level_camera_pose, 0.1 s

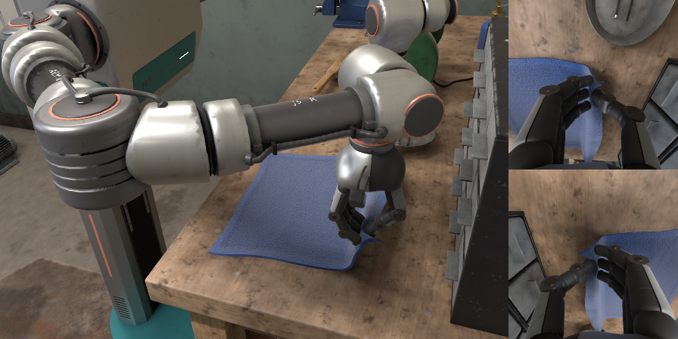R 132 472 531, 1 100 0, -95 1 31, 3, tips 0 -8 142, 23 11 145, 0 13 145, -23 11 145. L 212 473 779, 0 100 0, 95 -1 -31, 2, tips 0 7 142, 23 -9 145, 0 -12 146, -23 -9 145. Camera 551, -4 56 83, 100 7 0
R533618383501600500405501531003t500500500i500500500m500500500r500500500 L553618445500600500595499469002t500500500i500500500m500500500r500500500

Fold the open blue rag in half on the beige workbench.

R523611386501600500405501531000t500502499i500499500m500496499r500499500 L543611448500600500595500469000t500497499i500501500m500505498r500501500
